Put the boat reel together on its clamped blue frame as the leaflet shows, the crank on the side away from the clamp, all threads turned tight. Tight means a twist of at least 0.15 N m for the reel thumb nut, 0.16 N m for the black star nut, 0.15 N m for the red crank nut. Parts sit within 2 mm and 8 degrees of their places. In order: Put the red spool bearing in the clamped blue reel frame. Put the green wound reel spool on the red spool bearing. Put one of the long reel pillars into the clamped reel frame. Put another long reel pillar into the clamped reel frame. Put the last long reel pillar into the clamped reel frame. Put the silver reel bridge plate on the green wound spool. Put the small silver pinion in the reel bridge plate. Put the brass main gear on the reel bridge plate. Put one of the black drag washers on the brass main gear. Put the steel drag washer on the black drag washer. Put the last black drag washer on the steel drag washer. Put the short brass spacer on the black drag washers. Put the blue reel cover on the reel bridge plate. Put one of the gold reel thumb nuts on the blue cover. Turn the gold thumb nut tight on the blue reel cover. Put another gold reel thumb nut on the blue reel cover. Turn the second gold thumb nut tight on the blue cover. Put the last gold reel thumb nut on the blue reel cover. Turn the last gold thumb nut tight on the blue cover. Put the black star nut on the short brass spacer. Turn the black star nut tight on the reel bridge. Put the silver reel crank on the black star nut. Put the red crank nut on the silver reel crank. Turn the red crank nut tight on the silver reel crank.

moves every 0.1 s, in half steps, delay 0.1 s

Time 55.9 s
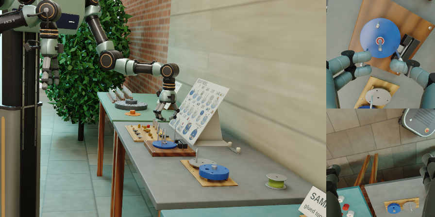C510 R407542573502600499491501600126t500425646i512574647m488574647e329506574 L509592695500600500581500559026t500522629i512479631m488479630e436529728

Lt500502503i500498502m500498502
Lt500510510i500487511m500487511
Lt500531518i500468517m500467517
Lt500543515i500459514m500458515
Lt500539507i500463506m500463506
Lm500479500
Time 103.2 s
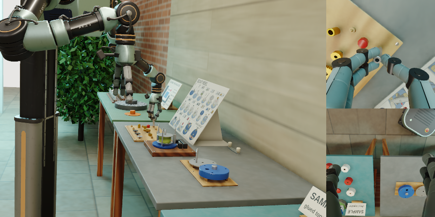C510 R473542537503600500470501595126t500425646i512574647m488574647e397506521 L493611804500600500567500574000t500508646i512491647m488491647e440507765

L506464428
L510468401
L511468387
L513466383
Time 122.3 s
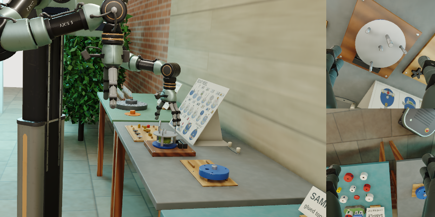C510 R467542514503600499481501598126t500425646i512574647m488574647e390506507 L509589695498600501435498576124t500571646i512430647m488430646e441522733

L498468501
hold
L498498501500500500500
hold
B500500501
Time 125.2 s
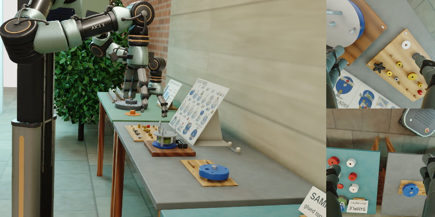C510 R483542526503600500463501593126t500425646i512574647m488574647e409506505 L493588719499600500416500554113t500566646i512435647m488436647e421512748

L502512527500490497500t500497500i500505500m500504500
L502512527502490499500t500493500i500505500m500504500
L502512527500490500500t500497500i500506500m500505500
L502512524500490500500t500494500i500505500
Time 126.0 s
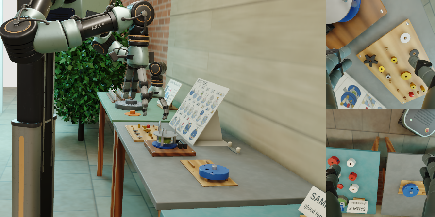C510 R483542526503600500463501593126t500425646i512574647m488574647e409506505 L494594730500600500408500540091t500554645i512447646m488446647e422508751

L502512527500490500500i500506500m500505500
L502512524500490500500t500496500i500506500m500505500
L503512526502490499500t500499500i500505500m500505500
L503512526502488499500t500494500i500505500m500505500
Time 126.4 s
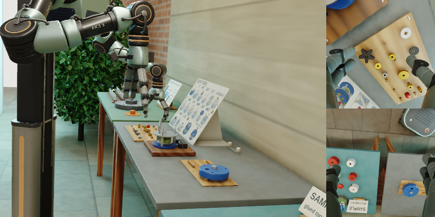C510 R483542526503600500463501593126t500425646i512574647m488574647e409506505 L495597736500600500406500533081t500550645i512453646m488451647e423508752

L500512526500488500500t500498500i500504500m500505500
L500512526500490500500t500493500i500505500m500505500
L502512527500490500500t500498500i500505500m500505500
L502512527500490500500t500494500i500505500m500505500
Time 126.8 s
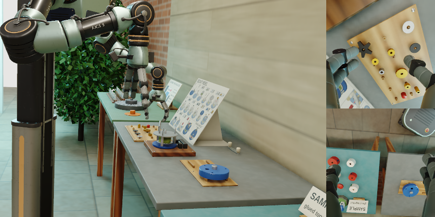C510 R483542526503600500463501593126t500425646i512574647m488574647e409506505 L496599741500600500403500526071t500546646i512458646m488457647e424508751

L502512527500488500500i500504500m500505500
L502512524502490499500t500495500i500505500m500505500
L502512524502490499500t500495500i500505500m500505500
L502512527500490500500t500495500i500505500m500505500
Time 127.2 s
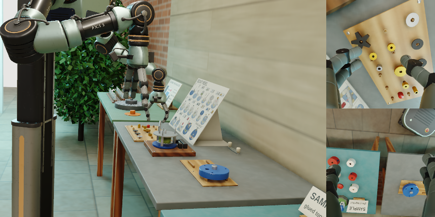C510 R483542526503600500463501593126t500425646i512574647m488574647e409506505 L497602746500600500402500518061t500541646i512463646m488462647e425509751

L502512527499488498500t500495500i500505500m500505500
L503512526500488500500t500495500i500505500m500505500
L502512524500490500500t500495500i500505500m500505500
L502510524500490500500t500495500i500505500m500505500
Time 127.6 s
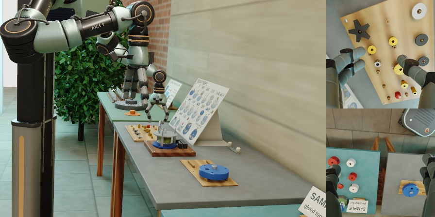C510 R483542526503600500463501593126t500425646i512574647m488574647e409506505 L498605752499600500401499510049t500535646i512469646m488467647e427510750

L500510526502490499500t500495500i500504500m500505500
L502512527502490499500t500495500i500505500m500505500
L502512527500490500500t500495500i500504500m500505500
L503512526500490500500t500495500i500505500m500505500
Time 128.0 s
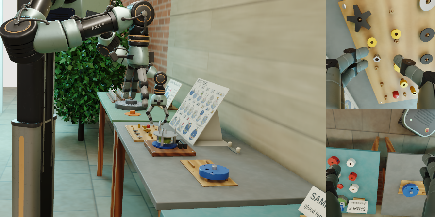C510 R483542526503600500463501593126t500425646i512574647m488574647e409506505 L498608757500600500400500503038t500529646i512474646m488473647e429511749

L503512526500488500500t500495500i500504500m500505500
L502512524502490499500t500495500i500505500m500505500
L501510523502490499500t500495500m500504500
L500508518500492500500t500497499m500503499
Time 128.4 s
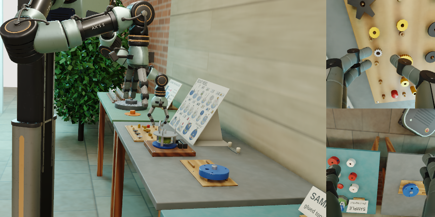C510 R483542526503600500463501593126t500425646i512574647m488574647e409506505 L499611763500600500400500496027t500523646i512479646m488479647e431512748

Lt500498500m500502500
Lt500496499i500503499m500504499
L498498501t500501500i500499500m500499500
Lt500500501i500500501m500500501
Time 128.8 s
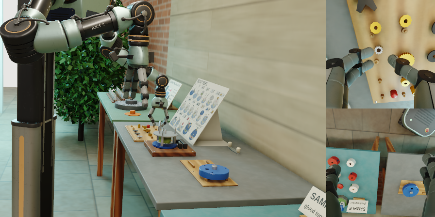C510 R483542526503600500463501593126t500425646i512574647m488574647e409506505 L499612764500600500400500493021t500519645i512482646m488482646e433513747

L498502501t500501501i500499501m500499501
L501520502
L501540502
L500548500
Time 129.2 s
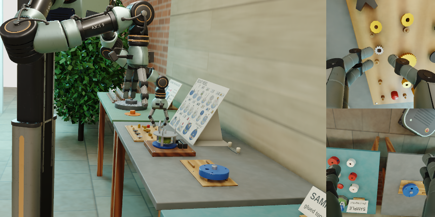C510 R483542526503600500463501593126t500425646i512574647m488574647e409506505 L500615765500600499400500493022t500520646i512481647m488481647e434514746

L500542500
L499526498502500499500
hold
hold
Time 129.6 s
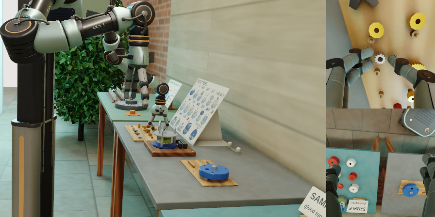C510 R484542526503600500463501593126t500425646i512574647m488574647e409506505 L500622765500600500400500493022t500520646i512481647m488481647e439519740

hold
Lt500495500i500505500m500505500
Lt500494500i500506500m500506500
Lt500494500i500506500m500506500
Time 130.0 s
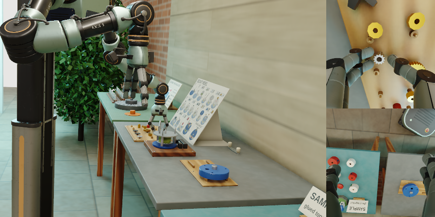C510 R483542526503600500463501593126t500425646i512574647m488574647e409506505 L500622765500600500400500493019t500518646i512482647m488483647e438520740

Lt500494500i500506500m500506500
Lt500494500i500506500m500506500
Lt500499499i500501499m500503499
L498500501t500496498i500503498m500503498
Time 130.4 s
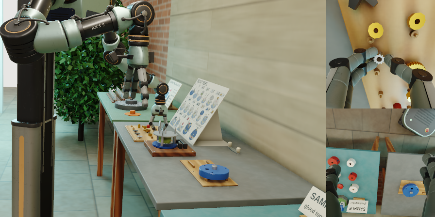C510 R483542526503600500463501593126t500425646i512574647m488574647e409506505 L500622765500600500400500493009t500513647i512487648m488488648e438519740

Lt500493496i500505497m500505497
Lt500493497m500504498
Li500504499
hold
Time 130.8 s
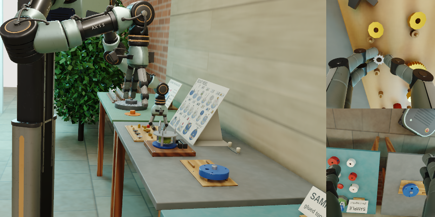C510 R483542526503600500463501593126t500425646i512574647m488574647e409506505 L500622765500600500400500493008t500513645i512488646m488488647e439520740

hold
L497482500
L499464496
L501446470500506500500
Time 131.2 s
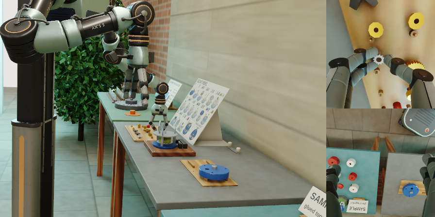C510 R483542526503600500463501593126t500425646i512574647m488574647e409506505 L500620765500600500400500493008t500513645i512488647m488488647e438519740

L504440439500510500500
L507438411500516500500
L510442396498518501500
L512444389498520501500
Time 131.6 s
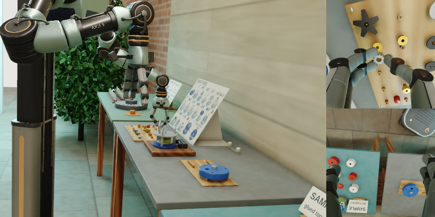C510 R483542526503600500463501593126t500425646i512574647m488574647e409506505 L501608752500600501400500501008t500513645i512488647m488488647e431515746

L512446389500520500500
L509448391500520500500
L510446393498520501500
L512444392498520501500
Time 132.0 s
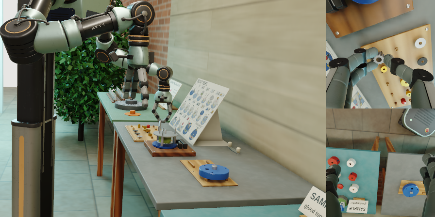C510 R483542526503600500463501593126t500425646i512574647m488574647e409506505 L504597729500600501401500515008t500513645i512488647m488488647e428518742

L512446389500520500500
L512452389500520500500
L512460392498518501500
L508478413498514501500
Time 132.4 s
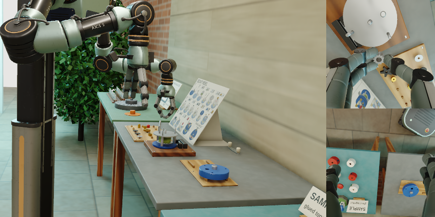C510 R483542526503600500463501593126t500425646i512574647m488574647e409506505 L507587706500600501404500529008t500513645i512488647m488488647e429529728

L506492435500512500500
L502500467
hold
hold
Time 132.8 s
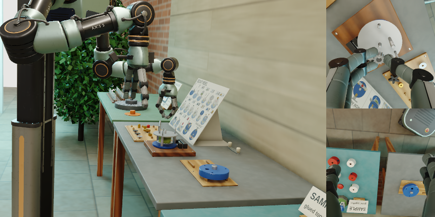C510 R483542525503600500463501593126t500425646i512574647m488574647e409506505 L508585694500600501407500535008t500513645i512488647m488488647e431536712

hold
hold
hold
hold
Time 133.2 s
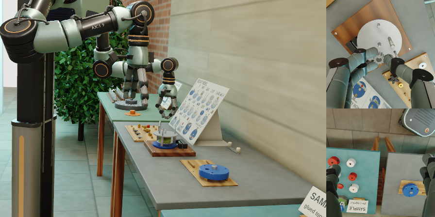C510 R483542526503600500463501593126t500425646i512574647m488574647e409506505 L508586695500600500406500535008t500513645i512488647m488488647e431536712

L497500503
hold
Li500505498
hold
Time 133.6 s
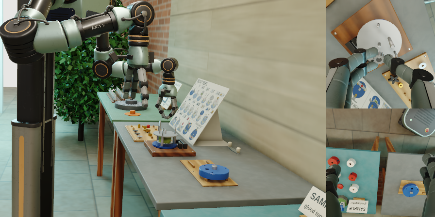C510 R483542526503600500463501593126t500425646i512574647m488574647e409506505 L508586695500600500406500535008t500513645i512488647m488488647e431536712

hold
L498514501499500498500
L500530503496500498500
L498540504496500498500
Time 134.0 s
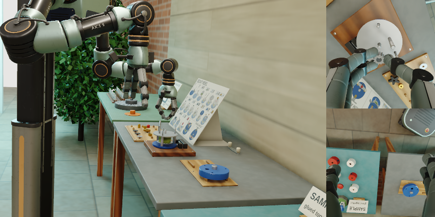C510 R483542525503600500463501593126t500425646i512574647m488574647e409506505 L508588695500600500406500535007t500513645i512488647m488488647e431536712

L498542504497500497500
L498542504497500497500
L500534503
L498526501
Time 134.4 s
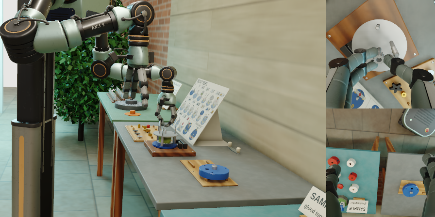C510 R483542526503600500463501593126t500425646i512574647m488574647e409506505 L508597695501600498406502535007t500513645i512488647m488488647e429536712

L498524501
L498526501
L498526501
L498518501
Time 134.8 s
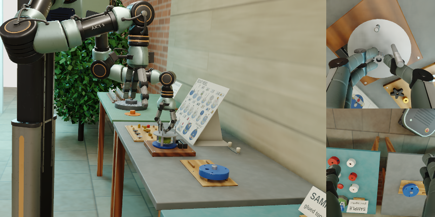C510 R483542525503600500463501593126t500425646i512574647m488574647e409506505 L508602695502600498407502535007t500513645i512488647m488488647e429536710

hold
hold
hold
Lt500496499i500504499
Lt500499500i500501500m500501500
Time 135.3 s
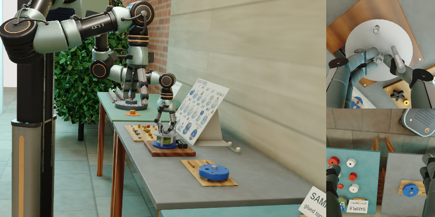C510 R483542525503600500463501593126t500425646i512574647m488574647e409506505 L508604695502600498407502535007t500513645i512488647m488488647e429537709

Lt500501500i500499500m500499500
Lt500502500i500498500m500498500
Lt500504500i500497500m500497500
Lt500505500i500496500m500495500
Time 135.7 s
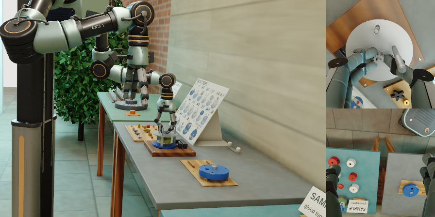C510 R483542525503600500463501593126t500425646i512574647m488574647e409506505 L508604695502600498407502535010t500514645i512486647m488487647e429537709

Lt500505500i500496500
Lt500505501m500496500
Lm500497500
hold
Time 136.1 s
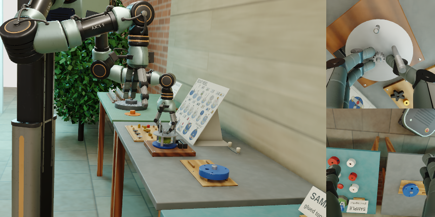C510 R483542525503600500463501593126t500425646i512574647m488574647e409506505 L508604695502600498407502535018t500518645i512482647m488483647e429537709

L498498501t500503501m500499500
L498482501m500501500
L498460501500500500500t500503500
L498436501501500502500t500500499
L498424501504500502500t500499500
